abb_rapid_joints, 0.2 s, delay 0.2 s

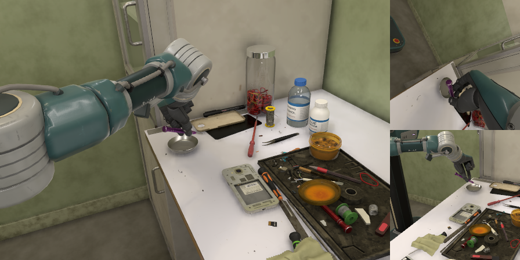R joints 81 51 -85 90 116 -60 -86, 570 -116 80, 33 11 -94, -31 95 0, 3, tips 16 37 125, 25 55 126, 6 56 125, -10 42 60, -22 40 54. Torso joints 583. Camera 398 -757 447, 26 83 -49, 94 -33 -8
MoveAbsJ [80.5,50.6,-85.2,89.7,116.3,-59.6,-85.8], vmax, fine, tool0;
g_MoveTo 3.3;
Set_thumb [15.6,37.1,124.5];
Set_index [24.6,55.0,126.1];
Set_middle [6.4,55.6,125.1];
Set_ring [-10.1,41.8,60.2];
Set_little [-21.8,40.0,54.2];
Set_torso [582.5];

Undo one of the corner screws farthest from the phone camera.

MoveAbsJ [86.1,50.6,-89.9,82.9,119.4,-65.5,-60.4], vmax, fine, tool0;
g_MoveTo 0.0;
Set_thumb [17.0,43.2,122.7];
Set_index [22.6,51.1,124.4];
Set_middle [6.3,53.7,124.3];
Set_ring [-10.1,41.8,60.4];
Set_little [-21.6,40.0,54.2];
